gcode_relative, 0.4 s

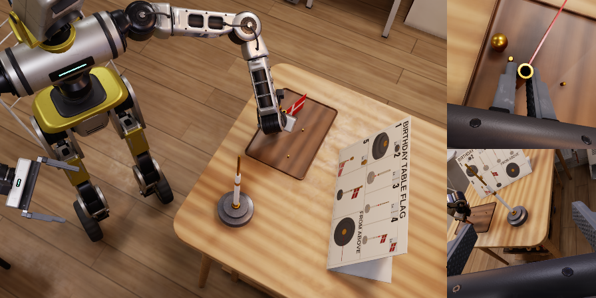R 400 -146 408, 52 75 -40, 70 -65 -30, 110. L 314 568 75, -38 56 -73, 83 55 -1, 13. Camera 982 -79 1434, -42 26 -87, 51 86 1

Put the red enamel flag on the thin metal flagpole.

T2 G91 G1 X5.4 Y-4.7 Z57.8 A-2.4 B0.7 C-2.8 S0.0
